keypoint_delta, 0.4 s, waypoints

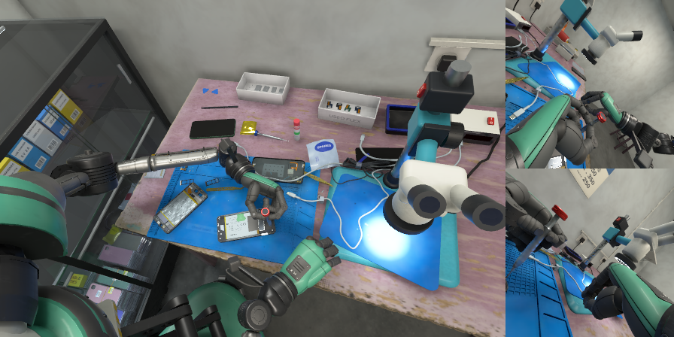R 61 645 171, 49 79 37, 56 -61 56, 0, tips 13 40 123, 22 48 125, 4 50 125, -12 51 122, -28 53 109. L -57 601 221, -1 13 -99, -100 -2 1, 0, tips 18 -38 105, 20 -54 107, 7 -45 63, -10 -43 56, -22 -41 51. Camera 694, -13 84 52, 99 15 0

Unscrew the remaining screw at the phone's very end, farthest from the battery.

R500500500497503497502497502t502503500i500502500m500500500r500500500l500501500 L531499494433501517431501505t502485491i502515489m500500500r500500500l501500501
